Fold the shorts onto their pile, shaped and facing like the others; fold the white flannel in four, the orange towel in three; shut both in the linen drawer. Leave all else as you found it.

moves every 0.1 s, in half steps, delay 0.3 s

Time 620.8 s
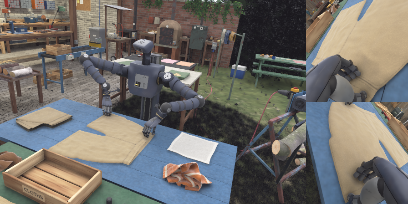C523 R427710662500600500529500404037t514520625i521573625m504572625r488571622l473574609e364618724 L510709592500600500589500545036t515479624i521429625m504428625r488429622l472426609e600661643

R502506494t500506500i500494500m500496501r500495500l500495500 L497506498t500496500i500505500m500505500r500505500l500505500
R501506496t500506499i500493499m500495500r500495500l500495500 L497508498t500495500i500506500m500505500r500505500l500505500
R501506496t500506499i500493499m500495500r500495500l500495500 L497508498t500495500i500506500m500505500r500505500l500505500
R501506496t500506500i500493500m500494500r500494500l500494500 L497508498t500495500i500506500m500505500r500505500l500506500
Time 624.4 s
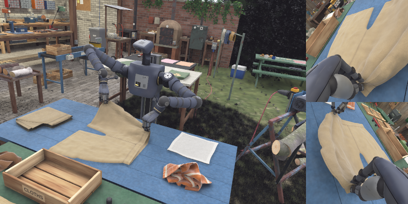C523 R424677647500600500529500404000t515537625i522550626m506553627r489542619l473549610e373597729 L505695585500600501589500545000t515463625i522449626m501448625r487452622l473451610e593661636

R485462463m503484491 L494484488
R483464461 L495486487
R484466464 L495488487
R485468465 L494490488
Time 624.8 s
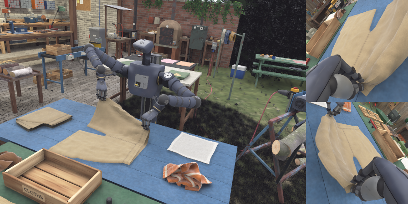C523 R421669640500600500529500404000t514537625i522551626m502553627r489542619l473549610e374596728 L503691583500600501589500545000t515463625i522449626m501448625r487453622l473451610e590660635

R488476472 L495490489
R490482479 L496492492
R495490487 L498496496
hold
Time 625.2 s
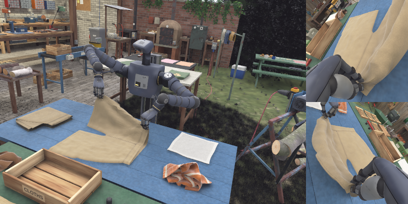C523 R418662632500600500529500404000t514538625i522551626m505554627r489542619l473549610e375596725 L502689580500600501589500545000t515463625i522449626m501448625r487453622l473451610e588660633

hold
hold
hold
hold
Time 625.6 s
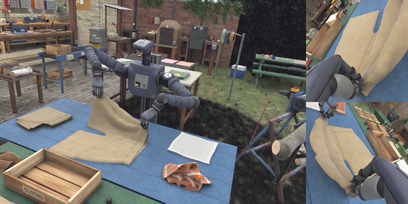C523 R417660629500600500529500404000t514538625i522551626m505554627r489542619l473549610e375596723 L501688579500600501589500545000t515463625i522449626m501448625r487453622l473451610e587659632

L502500501
hold
hold
hold
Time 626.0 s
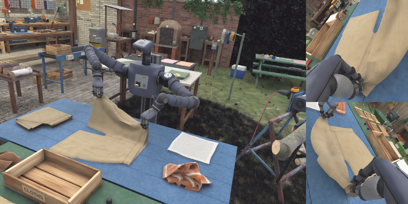C523 R417660629500600500529500404000t514538625i522551626m505554627r489542619l473549610e375596723 L502688579500600501589500545000t515463625i522449626m501448625r487453622l473451610e587659632

B503500500
B514500500
R498500499 B528500501
L497504493501500498500 B542500501
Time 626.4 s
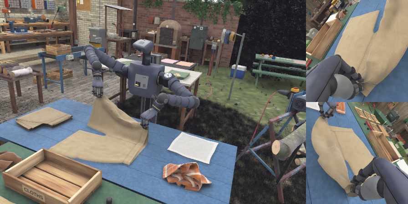C523 R417660629500600500529500404000t514538625i522551626m505554627r489542619l473549610e375596723 L502688579500600501589500545000t515463625i522449626m501448625r487453622l473451610e587659632

B552500501
B558500500
B560500501
B558500501
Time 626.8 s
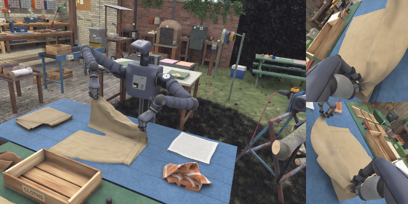C523 R411660617500600500529500404000t514538625i522551626m505554627r489542619l473549610e371596713 L497688567500600501589500545000t515463625i522449626m501448625r487453622l473451610e583659622

B552500501
L502500501 B543500500
B531500500
B516500500
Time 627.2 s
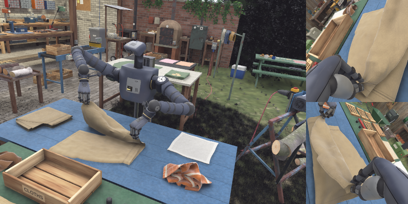C523 R401660593500600500529500404000t514538625i522551626m505554627r489542619l473549610e360596690 L486688543500600501589499545000t515463625i522449626m501448625r487453621l473451610e572659599

hold
hold
hold
hold
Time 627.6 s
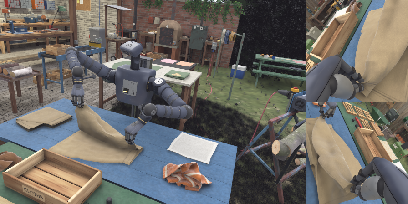C523 R396661583500600501529501404000t514538625i522551626m505554627r489542619l473549610e355596677 L482689532501600501589499545000t515463625i522449626m501448625r487453621l473451610e567659586

hold
hold
hold
hold
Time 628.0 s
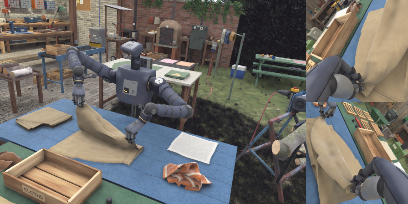C523 R397660584500600500529500404000t514538625i522551626m505554627r489542619l473549610e355596677 L482688534500600501589499545000t515463625i522449626m501448625r487453621l473451610e567659587

L500500503
L502500504 B503500500
L505500511 B506500500
L507500515 B508500500
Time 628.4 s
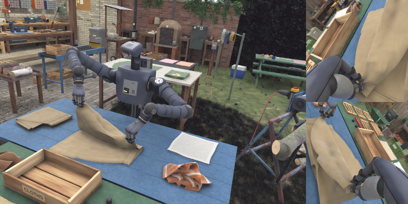C523 R397660584500600500529500404000t514538625i522551626m505554627r489542619l473549610e355596677 L482688534500600501589499545000t515463625i522449626m501448625r487453621l473451610e567659587

L507500517 B510500500
L510498521 B512500500
L510500524 B514500500
L512500525 B514500500
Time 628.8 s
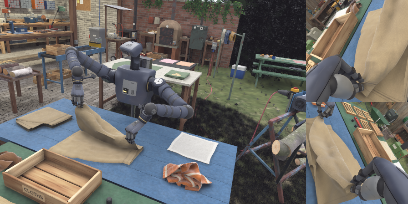C523 R396660581500600500529500404000t514538625i522551626m505554627r489542619l473549610e354596675 L482688534500600501589499545000t515463625i522449626m501448625r487453621l473451610e568659586

L513500526 B515500500
L512498528 B515500500
L512498525 B515500500
L510500524 B513500500
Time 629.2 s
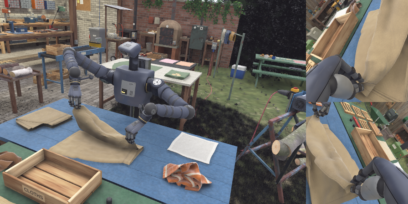C523 R394660577500600500529500404000t514538625i522551626m505554627r489542619l473549610e352596670 L482688534500600501589499545000t515463625i522449626m501448625r487453621l473451610e570658583

L510500521 B512500500
L509500518 B510500500
L507500515 B508500500
L505500511 B506500500
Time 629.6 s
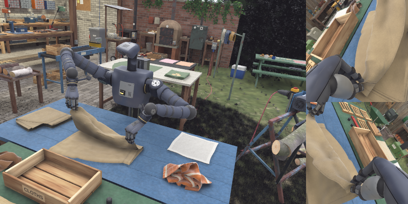C523 R391660570500600500529500404000t514538625i522551626m505554627r489542619l473549610e349596664 L482688533500600501589499545000t515463625i522449626m501448625r487453621l473451610e571657581

hold
hold
hold
hold
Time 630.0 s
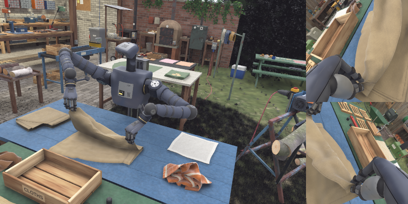C523 R390660567500600500529500404000t514538625i522551626m505554627r489542619l473549610e348596661 L482688533500600501589499545000t515463625i522449626m501448625r487453621l473451610e572656579

hold
hold
R500502497 L498500499504500498500
R497504493500502500500 L500500497511500495500
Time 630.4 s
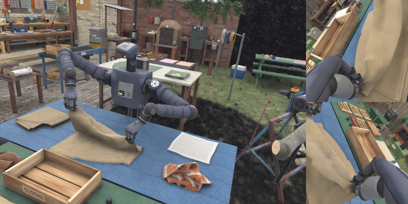C523 R390660568500600500529500404000t514538625i522551626m505554627r489542619l473549610e348596661 L482688533500600501589499545000t515463625i522449626m501448625r487453621l473451610e572656579

R495506489 L499502494515500493500
R494510488500504500500 L496502492517500493500
R493512485 L494504491521500490500
R491512484500504500500 L497504491522500489500
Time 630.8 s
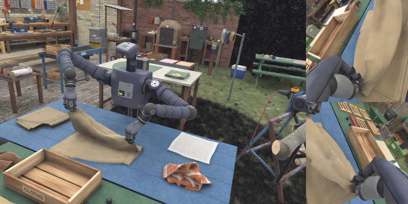C523 R389661566500600500528500404000t514538625i522551626m505554627r489542619l473549610e348596660 L482688533502600506589495545000t515463625i522449626m501448625r487453621l473451610e571657578

R490514483500504500500 L497504491522500489500
R491516484500504500500 L497506491524500490500
R493516483500504500500 L494506491524500490500
R493516483500504500500 L494506491522502489500
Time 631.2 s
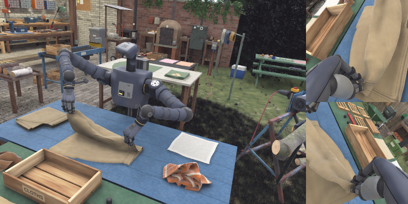C523 R388663563500600500526500403000t514538625i522551626m505554627r489542619l473549610e348597658 L481689532509597521588482543000t515463625i522449626m501449625r487453621l473451610e564658573

R493516483497504500500 L497508491524502487500
R493516483497504500500 L497508491525500488500
R493518483500504500500 L497508491524500490500
R490518483500506500500 L495508489522500489500
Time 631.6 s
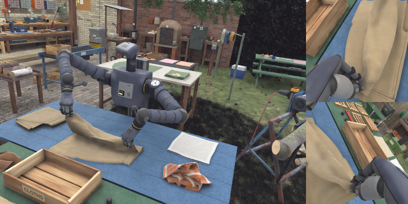C523 R386667559500600500523500403000t514538625i522551626m505554627r489542619l473549610e349598654 L481690530517591538587468538000t515463625i522450626m501449625r487453621l473451610e555659568

R490518483500506500500 L494510491522500489500
R491520482500504500500 L496510492522500489500
R491522482500504500500 L496510492524500490500
R491522482500506500500e501514481 L497514491524500490500
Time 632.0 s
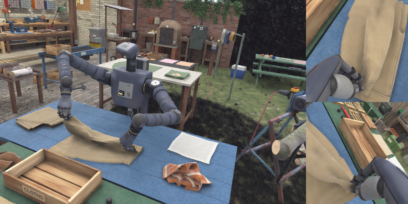C523 R384671555500600500519500402000t514538625i522551626m505554627r489542619l473549610e350599651 L480692529524581554583454531000t515463625i522450626m501449625r487453621l473451610e546659563

R491522482500506500500e497522483 L497514491522500489500
R491522482499506502500e494528484 L496514492522500489500
R491522484e493528485 L497514493522500489500
R493520485500504500500e495524487 L497510493518502491500
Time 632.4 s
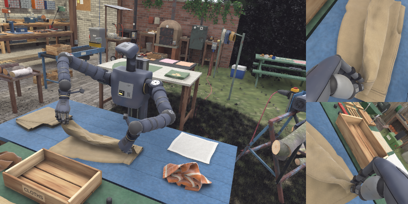C523 R382676551500600500515500401000t514538625i522551626m505554627r489542619l473549610e351601647 L480694527529567568580444522000t515463625i522450626m501449625r487453621l473451610e535659560

R495516489500504500500e496520488 L496510495515502493500
R497512491e497514493 L498508496511500495500
R496506495498502499500 L501502498505500496500
L500500500501500498500
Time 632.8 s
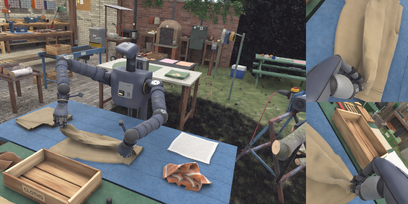C523 R381681548500600500512500401000t514538625i522551626m505554627r489542619l473549610e350607643 L479696526534554577575435512000t515463625i522449626m501450625r487453621l473451610e523658558

hold
R502498501
hold
hold
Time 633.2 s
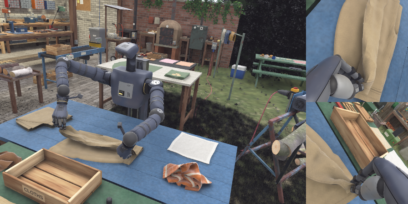C523 R380682547500600500511500401000t514538625i522551626m505554627r489542619l473549610e349609642 L479697526535550579574433510000t515463625i522449626m501450625r487453621l473451610e518657557

L501500498496500502500t506456475i496525487m503511494l500499500
L501502496492500504500t504470485i498514493m503503497r499493501l499495500
L500502493488500506500t501497497i499492501m502489500r499482502l498483501
L500502490485500507500t500514499i500480500m501483500r500479501l500477500
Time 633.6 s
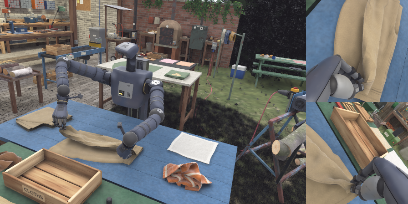C523 R380682547500600500511500401000t514538625i522551626m505554627r489542619l473549610e349609642 L479697526535551579574434510000t515463625i522449626m501450625r487453621l473451610e518657557

L498502486483500507500t499518500i497481500m502485500r500482499
L498502482482500509500t499520501i497482498m501486500r501489499
L499502480480500511500t500508500i498493499m501493500l501496499e528494502
L499504480479500510500t500501500r501498500
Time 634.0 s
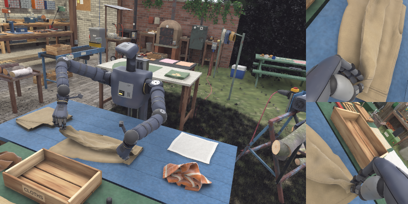C523 R380682547500600500511500401000t514538625i522551626m505554627r489542619l473549610e349609642 L478698524532559574577438516014t515466623i523438626m503437625r487435623l471433610e522657557

L500504478479500510500i500502500
L500502476480500508500
L497502476480500508500
L497502476479500510500
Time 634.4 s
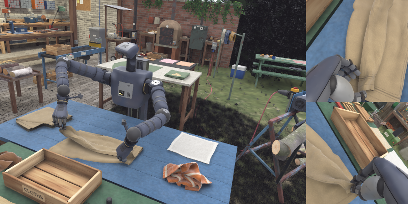C523 R380682547500600500511500401000t514538625i522551626m505554627r489542619l473549610e349609642 L478699519528570565581446523037t515479624i521427625m504428625r487427622l473426609e527657558

L499502480480498511500
L498500482480498511500
L497498483480500508500
L493496485480500508500
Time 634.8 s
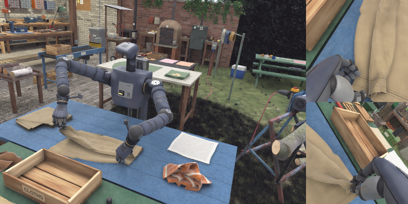C523 R380682547500600500511500401000t514538625i522551626m505554627r489542619l473549610e349609642 L477700513523583552584457532035t515478624i521428625m504428625r488428622l473426609e531657559

L492492487479500510500
L492488490479500510500
L494484491480500508500
L493482493482500509500
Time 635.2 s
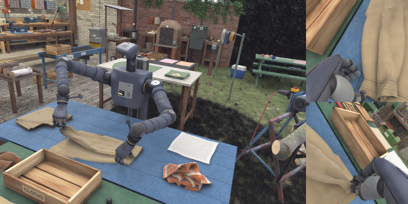C523 R380682547500600500511500401000t514538625i522551626m505554627r489542619l473549610e349609642 L476700509517591539587468538035t515478624i521429625m504428625r488428622l473426609e536658560

L492480497482500509500
L493482503483498507500
L495482507487496505500
L496482509489494505500
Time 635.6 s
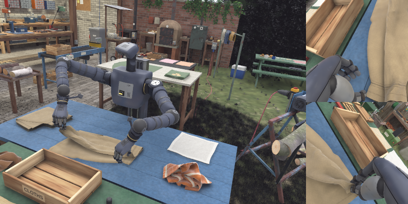C523 R380682547500600500511500401000t514538625i522551626m505554627r489542619l473549610e349609642 L475697507511596526588478542035t515478624i521429625m504428625r488428622l473426609e541659562

L496482509492492504500
L495482514493494503500
L496480519493494503500
L496478524493492503500
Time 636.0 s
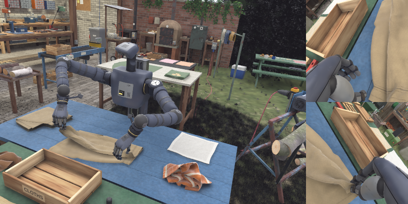C523 R380682547500600500511500401000t514538625i522551626m505554627r489542619l473549610e349609642 L473693507506599515588488547035t515478624i521429625m504428625r488428622l473426609e547659564

L496478527492492501500
L495478528491494503500e525490510
L496478534492494504500e526488511
L496476537493492503500
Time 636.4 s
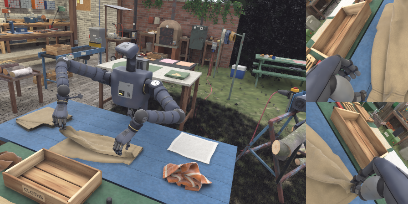C523 R380682547500600500511500401000t514538625i522551626m505554627r489542619l473549610e349609642 L472689511503599510585492552035t515478624i521429625m504428625r488428622l473426609e551658565

L496478537493494503500
L498480535493494503500
L499484529
L501488523497496500500
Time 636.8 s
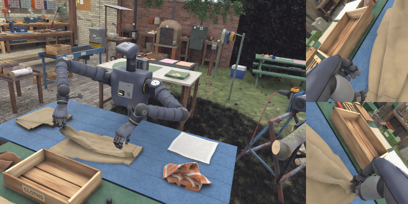C523 R380682547500600500511500401000t514538625i522551626m505554627r489542619l473549610e349609642 L471684518501600504582497557035t515478624i521429625m504428625r488428622l473426609e557656568

L500492514
hold
hold
hold
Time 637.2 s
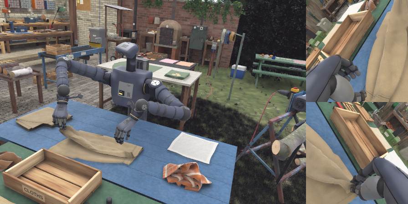C523 R380682547500600500511500401000t514538625i522551626m505554627r489542619l473549610e349609642 L471681524500600500580500560035t515478624i521429625m504428625r488428622l473426609e560655570

hold
hold
L498498499
hold
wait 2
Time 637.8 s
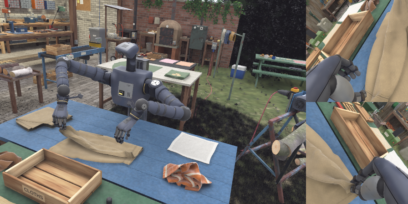C523 R380682547500600500511500401000t514538625i522551626m505554627r489542619l473549610e349609642 L471680524500600500580500560035t515478624i521429625m504428625r488428622l473426609e560655570

R498504499497502500500
R498508496496504499500
R496514492493504500500
R492518490490506500500e497510498
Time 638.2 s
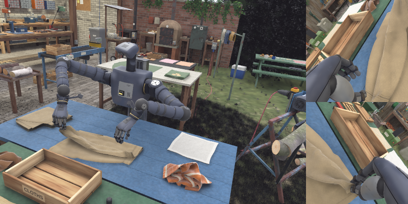C523 R380682547500600500511500401000t514538625i522551626m505554627r489542619l473549610e349609642 L471680524500600500580500560035t515478624i521429625m504428625r488428622l473426609e560655570

R494520488487508501500e497512498
R494522488486508500500
R494524488486508500500
R494524488486508500500 L500500500
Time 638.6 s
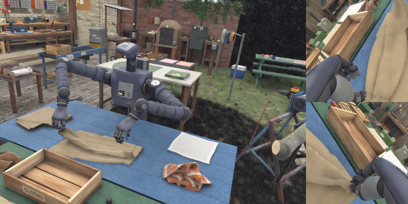C523 R379685545500600493507493400000t514538625i522551626m505554627r489542619l473549610e349610642 L471680524500600500580500560035t515478624i521429625m504428625r488428622l473426609e560655570

R494520488486508500500e495516497
R494518488488506499500e496516495
R496514492490506500500e499512494
R496510495493504500500e500506497
